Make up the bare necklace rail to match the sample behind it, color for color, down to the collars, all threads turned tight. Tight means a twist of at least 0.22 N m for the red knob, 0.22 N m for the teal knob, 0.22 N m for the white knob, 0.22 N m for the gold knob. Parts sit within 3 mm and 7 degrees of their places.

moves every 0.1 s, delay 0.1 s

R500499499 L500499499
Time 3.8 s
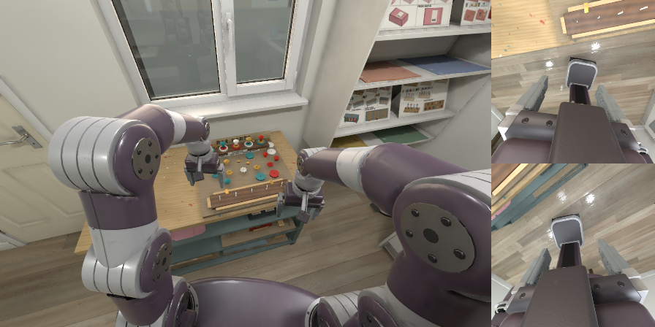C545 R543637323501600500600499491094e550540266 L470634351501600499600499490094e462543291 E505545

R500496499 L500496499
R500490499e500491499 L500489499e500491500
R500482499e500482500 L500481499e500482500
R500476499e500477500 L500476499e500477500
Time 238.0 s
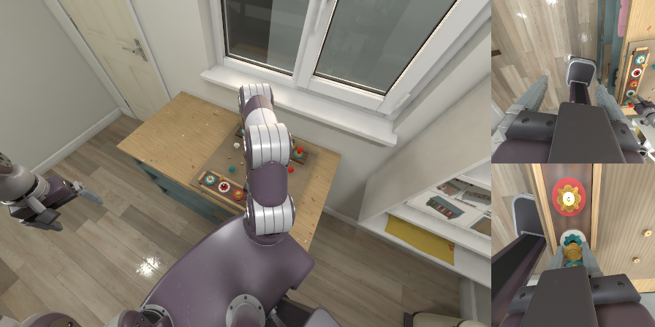C557 R513710329500600500557500582034e510586351 L390629289501600500574499567094e429539242 E457557

R500499499501558500500
R500499499501557500500
R500499499500557500500e501502503 Le500501500
R500499499500557500500
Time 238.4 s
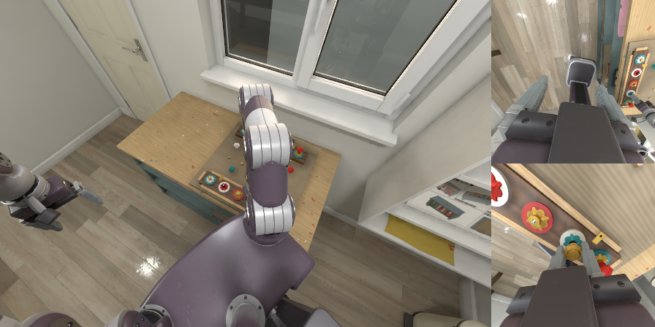C557 R513710328500600500599500512034e510586351 L390629289501600500574499567094e429539242 E457557

R500499499501557500500
R500499499501558500500
R500499499501557500500
R500500499501557500500
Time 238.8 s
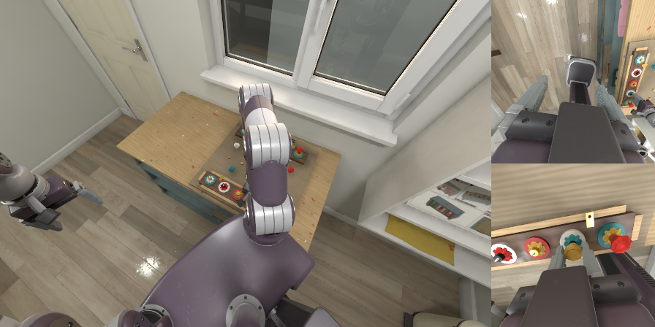C557 R513710328500600500582500442034e510586351 L390629289501600500574499567094e430539242 E457557

R500499499501558500500
R500499499501557501500
R500499499501558501500
R500499499501557500500
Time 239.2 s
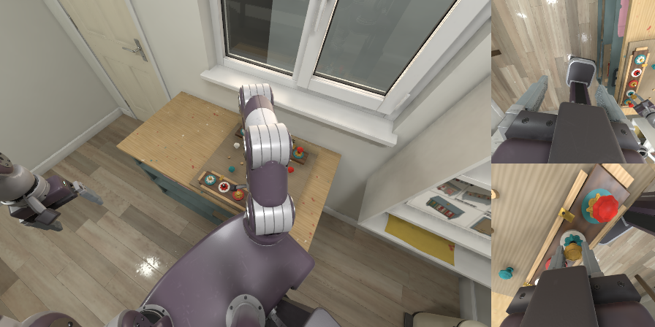C557 R513710328500600500502500400034e510586351 L390629289501600500574499567094e429539242 E457557

R500499499501557499500
R500499499501553499500
R500499499501534500500e499502503 Le500501500
R500499499501513500500
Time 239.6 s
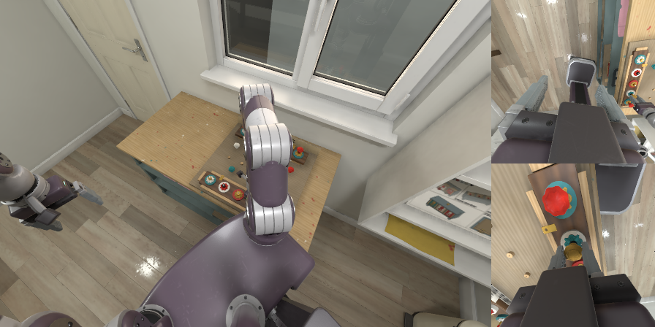C557 R513710328500600499431500427034e510586351 L391629289501600500574499567094e430539242 E457557

hold
hold
R500499499500477500510
R500499499500454500500
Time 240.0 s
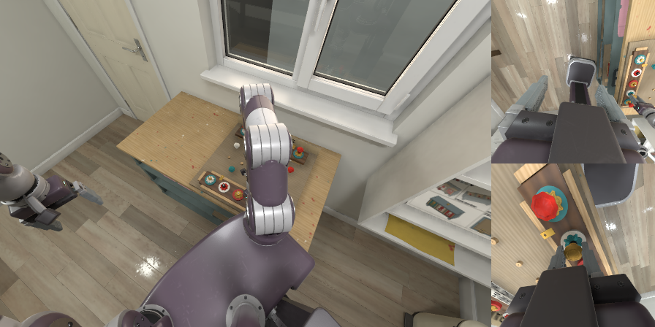C557 R513710328500600500430500429034e510587351 L391629289501600500574499567094e430539242 E457557

R500499499500443500500
R500500499500442500500
R500500499500443500500
R501499499500443500500
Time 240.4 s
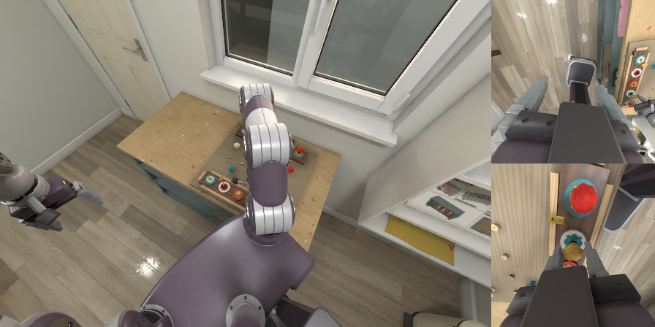C557 R513710328500600500503500400044e510587351 L391629289501600500574499567094e430539242 E457557

R501499499500442500500
R500499499500443500500
R500499499500442500500
R500499499500442500500
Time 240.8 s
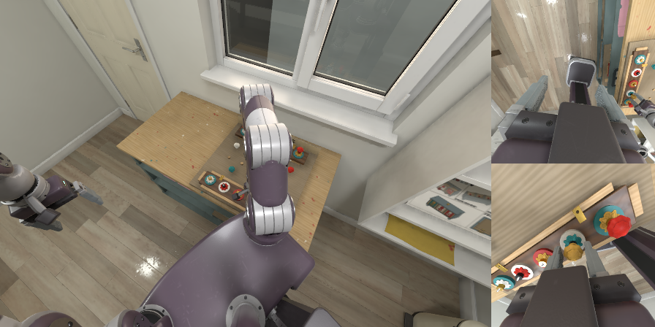C557 R513710328500600500569500428044e510587351 L391629289501600500574499567094e430539242 E457557

R500499499500443500500
R501499499500442499500
R501499499500443499500
R500500499499442500500
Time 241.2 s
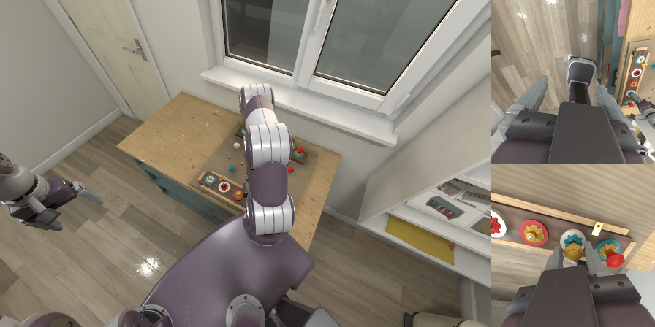C557 R513710329500600500599500514044e510586351 L391629289501600500574499567094e430539242 E457557

R500500499499443500500
R500499499500443500500
R500499499500443500500
R501499499500442500500
